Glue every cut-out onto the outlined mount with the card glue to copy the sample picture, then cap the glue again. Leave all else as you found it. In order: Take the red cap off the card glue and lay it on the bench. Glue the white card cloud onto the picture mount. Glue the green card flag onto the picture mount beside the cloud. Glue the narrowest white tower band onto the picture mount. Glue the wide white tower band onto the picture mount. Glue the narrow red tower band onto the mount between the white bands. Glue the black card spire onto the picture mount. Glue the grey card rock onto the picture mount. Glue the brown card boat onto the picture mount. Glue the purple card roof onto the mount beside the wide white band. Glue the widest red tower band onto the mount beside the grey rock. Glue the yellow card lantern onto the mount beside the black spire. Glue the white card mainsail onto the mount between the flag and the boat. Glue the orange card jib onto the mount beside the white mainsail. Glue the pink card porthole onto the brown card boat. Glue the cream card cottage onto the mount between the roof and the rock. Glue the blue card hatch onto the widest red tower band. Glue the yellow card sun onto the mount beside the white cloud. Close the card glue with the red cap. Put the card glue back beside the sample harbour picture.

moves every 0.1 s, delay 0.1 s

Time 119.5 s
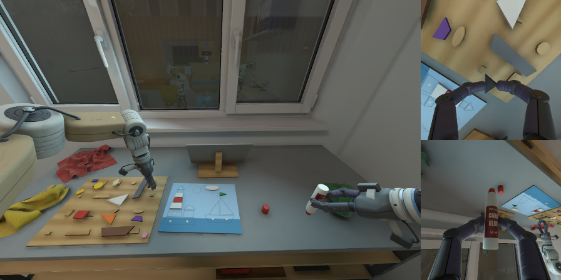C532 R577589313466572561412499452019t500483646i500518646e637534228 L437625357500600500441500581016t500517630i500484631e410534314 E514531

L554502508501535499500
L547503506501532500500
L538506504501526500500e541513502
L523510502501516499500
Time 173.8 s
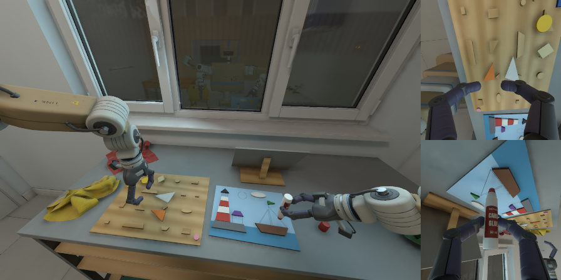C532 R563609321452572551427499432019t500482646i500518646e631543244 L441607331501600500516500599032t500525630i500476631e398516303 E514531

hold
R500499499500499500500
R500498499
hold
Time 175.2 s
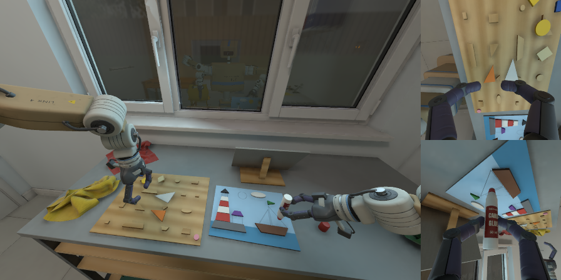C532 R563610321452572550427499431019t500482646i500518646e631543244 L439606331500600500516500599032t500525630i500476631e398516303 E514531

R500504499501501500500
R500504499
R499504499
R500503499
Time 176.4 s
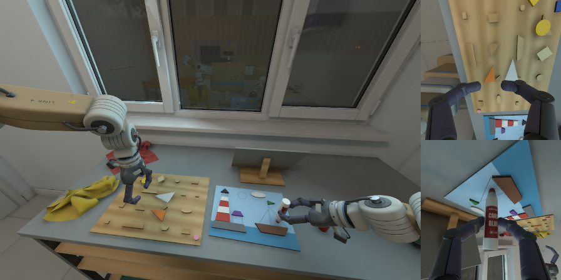C532 R563615321452571552427500432019t500482646i500518646e631546245 L439606331500600500516500599032t500525630i500476631e398516303 E514531

hold
hold
hold
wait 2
R499491499
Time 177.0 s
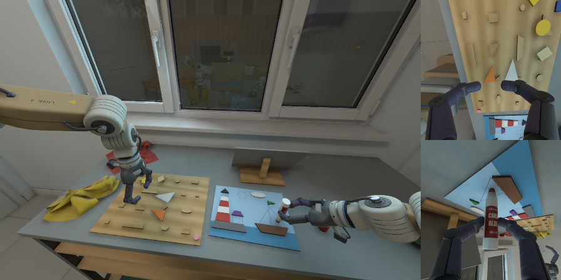C532 R563615321452571551427500432019t500482646i500518646e631546244 L439606331500600500516500599032t500525630i500476631e398516303 E514531

R499485499
R500487499
hold
R500498499
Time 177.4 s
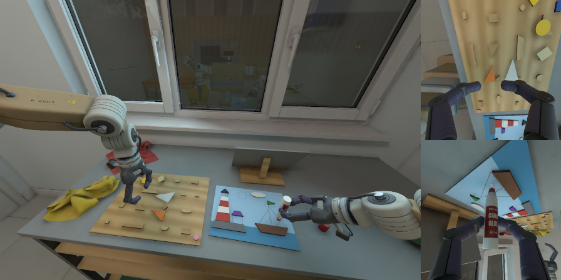C532 R563611321453571552427500432019t500482646i500518646e631544244 L439606331500600500516500599032t500525630i500476631e398516303 E514531

hold
R499499501
R495502512500499501500
R492506521
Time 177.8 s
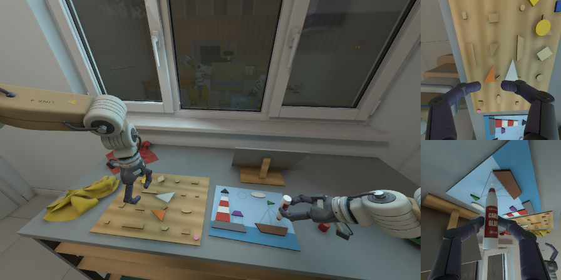C532 R563611322452571551427500432019t500482646i500518646e631544244 L439606331500600500516500599032t500525630i500476631e398516303 E514531

R493509516
R497507506
R500499499
R498490497
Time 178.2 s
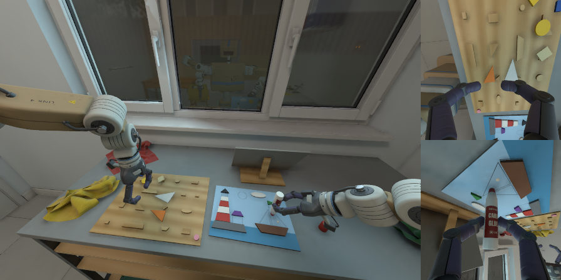C532 R561614327451571551427499431019t500482646i500518646e628547250 L439606331500600500516500599032t500525630i500476631e397516303 E514531

R485492491
R473499485
R478505488
R491505495
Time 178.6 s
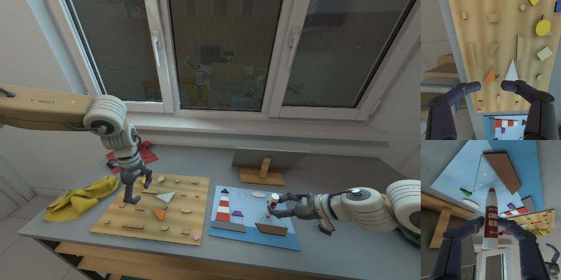C532 R553613323451571551427499431019t500482646i500518646e627546251 L439606331500600500516500599032t500525630i500476631e398516303 E514531

R499496498
R501486495
R504488479e509492487
R506497465e514498478
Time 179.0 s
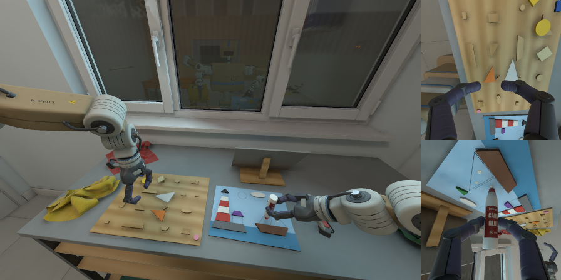C532 R553611322452571551427500432019t500482646i500518646e627546251 L439606331500600500516500599032t500525630i500476631e398516303 E514531

R505504471e510503483
R502507488
R500500499
R496491501
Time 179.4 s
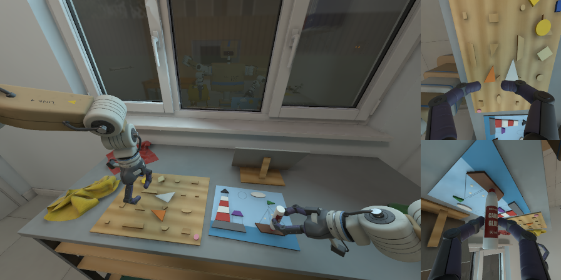C532 R554613313452571551427500432019t500482646i500518646e631546245 L439606331500600500516500599032t500525630i500476631e397516303 E514531

R481489505
R464493510
R454497514
R452499514e466498541
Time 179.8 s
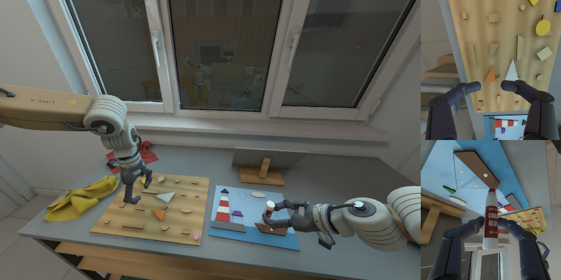C532 R545610316451571551427499431019t500482646i500518646e627545252 L439606331500600500516500599032t500525630i500476631e398516303 E514531

R453500513e462498538
R457502512
R474508506
R491510501
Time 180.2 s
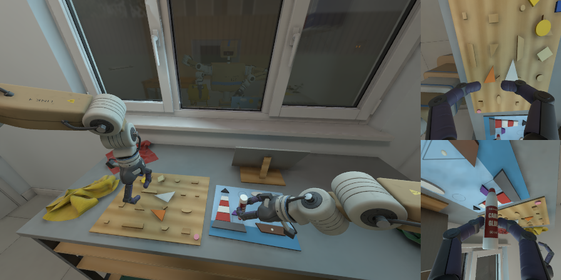C532 R526611322452571551427499431019t500482646i500518646e612544267 L440606331500600500516500599032t500525630i500476631e398515302 E514531

R500500498
R500487499
R488486501
R475493502
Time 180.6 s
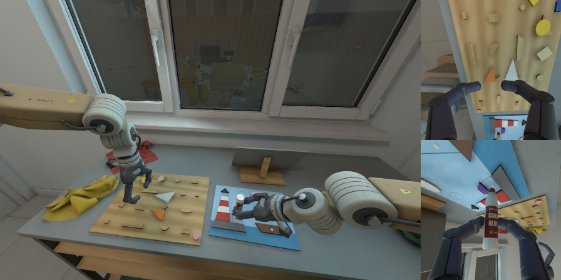C532 R523610322451571551427499431019t500482646i500518646e608544270 L439605331500600500516500599032t500525630i500476631e397515303 E514531

R469499503
R470502502
R482505500
R494506499
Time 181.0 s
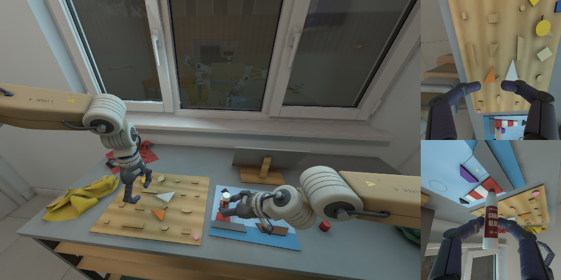C532 R512611324451571551427499431019t500482646i500518646e600545275 L440606331500600500516500599032t500525630i500476631e398515302 E514531

R500499499
R501491501e498493500
R503490515e497491501
R505493531
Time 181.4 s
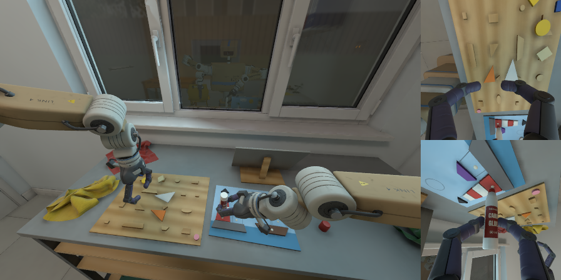C532 R512611325451571551427499431019t500482646i500518646e598546276 L440606331500600500516500599032t500525630i500476631e398516303 E514531

R507497539
R507498539
R507501539
R507503536
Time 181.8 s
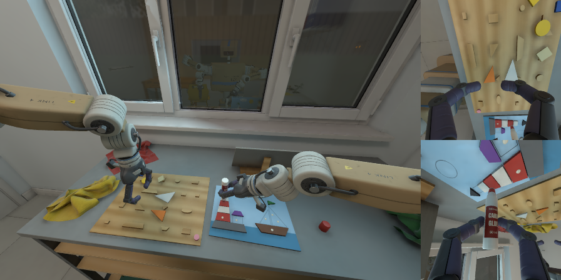C532 R514610341451571551427499431019t500482646i500518646e595545277 L440606331500600500516500599032t500525630i500476631e398516303 E514531

R504508522
R502510507
R501500499
R504487498
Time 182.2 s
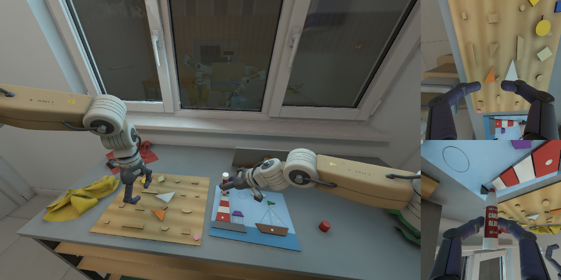C532 R516614349451571551427499431019t500482646i500518646e590548279 L440606331500600500516500599032t500525630i500476631e398515302 E514531

R520486498
R537493498e524493491
R546499498
R543503499
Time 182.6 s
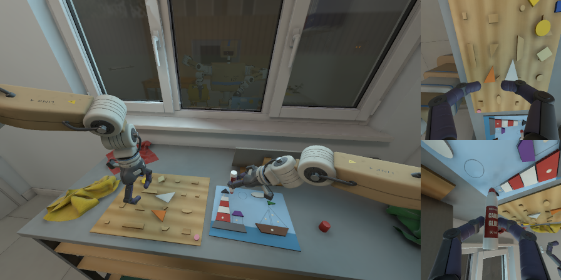C532 R526610349452571551427500432019t500482646i500518646e597546276 L440606331500600500516500599032t500525630i500476631e398516303 E514531

R528510498
R509511498
R501503499
R500492499
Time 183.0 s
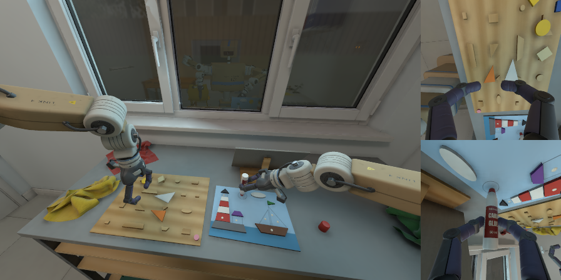C532 R535615349451571551427499431019t500482646i500518646e604547273 L439607331500600500516500599032t500525630i500476631e398516303 E514531

R500491499
hold
R500498499
hold
R500496498 L499499500500499500500t500499500i500501500
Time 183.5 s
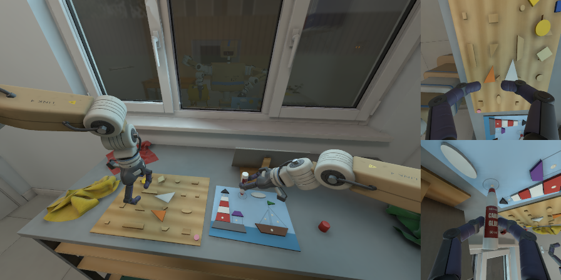C532 R535613349451571551427499431019t500482646i500518646e604546273 L440607331500600500516500599032t500525630i500476631e398516303 E514531

R501487498 L493502505500495500500t500497499i500504498
R503478497 L487506511500488500500t500499500i500501500
R512473488500502500500 L481510516500475500500t500498500i500503499
R524473478500504500500 L478511519500462500500t500500501i500500501
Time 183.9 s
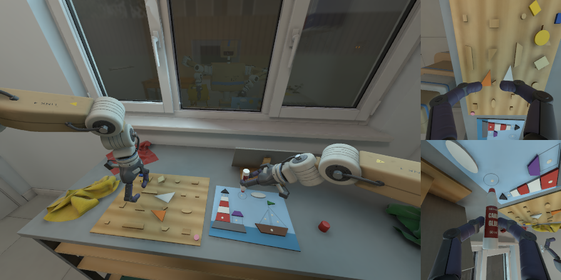C532 R536607348452571551427500432019t500482646i500518646e605544272 L436609334501600499504501600028t500523629i500478630e397517303 E514531

R534478470500505500500e532484474 L476512521501452501500e499509503
R538483468500506500500 L476512522501450501500e500514505
R539485466500507500500 L475512523501449501500e500517506
R538486466500507500500 L474513523500449500500
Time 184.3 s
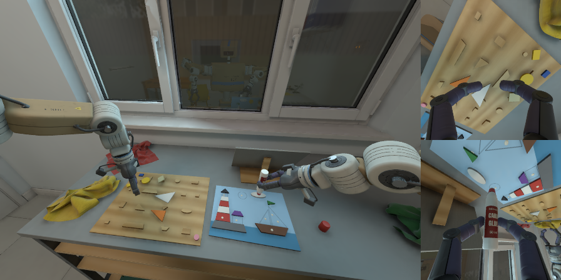C532 R552597335457571556420500439019t500482646i500518646e621536258 L424615346500600499431501573028t500523630i500478631e394524304 E514531

R538486467499506500500 L475513523501449500500
R538486467499506500500 L475513522501450501500
R539486466499506500500 L475513522501449501500
R537487467499506500500 L476512522501450500500
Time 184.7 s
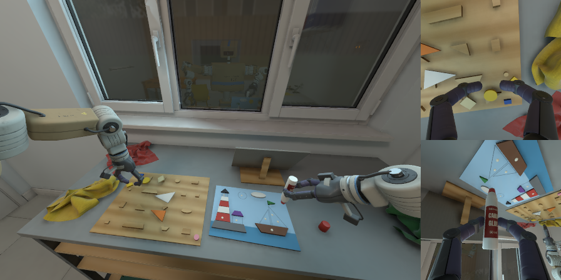C532 R566592323462571560416500446019t500482646i500518646e630535245 L414621355500600499401500516028t500523630i500478631e396530307 E514531

R529489474499505500500 L478511519501455500500
R521491481500503500500 L481509516500462501500
R510496490 L487506512501473501500
R504498496 L491504509501481500500
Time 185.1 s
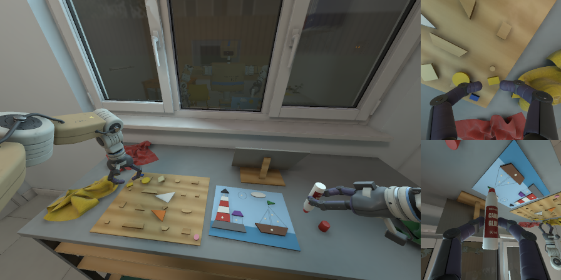C532 R577588314466571562413500452019t500482646i500518646e637535229 L405626363500600499412500452028t500523630i500478631e402539312 E514531

L494502504501489500500
L497500501
L499498499501498500500
hold
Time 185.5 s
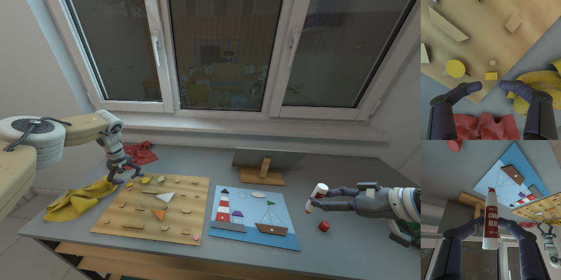C532 R577588313466571561413500451019t500482646i500518646e637535228 L403627365500600500418500443028t500523630i500478631e404540312 E514531

L500498498500500500500
hold
R500499499500501500500
L500499498
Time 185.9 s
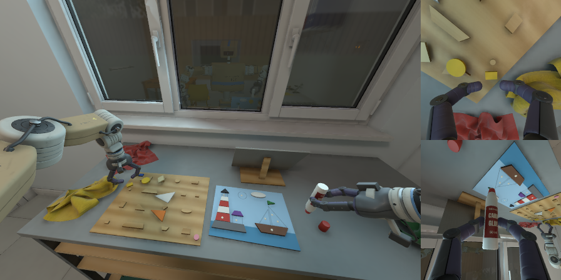C532 R577588313466571561413500452019t500482646i500518646e637535228 L403627365500600500418500443028t500523630i500478631e404540312 E514531

hold
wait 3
L501498497
hold
hold
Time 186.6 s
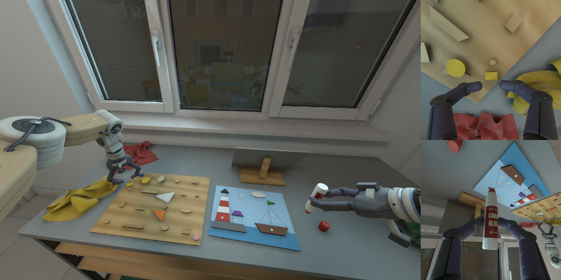C532 R577589313466571562412500452019t500482646i500518646e637535229 L403627365500600500418500443028t500523630i500478631e404540312 E514531

hold
L501507497500500501500
L501515497
L501516498
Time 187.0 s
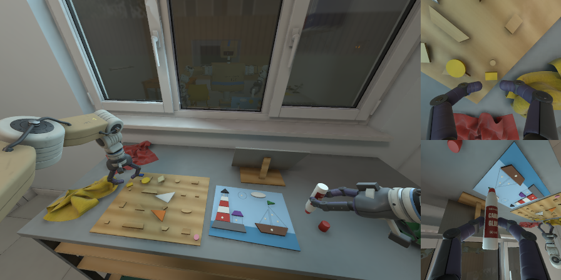C532 R577589313466571562412500452019t500482646i500518646e637535229 L404628365500600500418500443028t500523630i500478631e404541312 E514531

L500512498
L500508498
L500504498
L500501498
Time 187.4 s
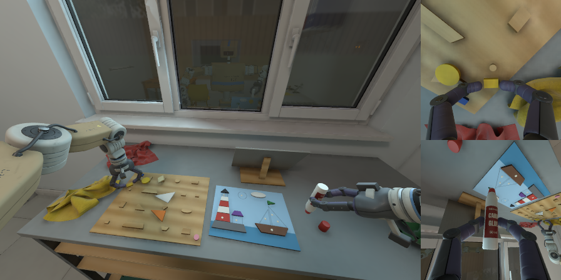C532 R577589313466571562412500452019t500482646i500518646e637535229 L404634364499600500418499443028t500523630i500478631e405545313 E514531

hold
hold
Lt500495500i500505500
hold
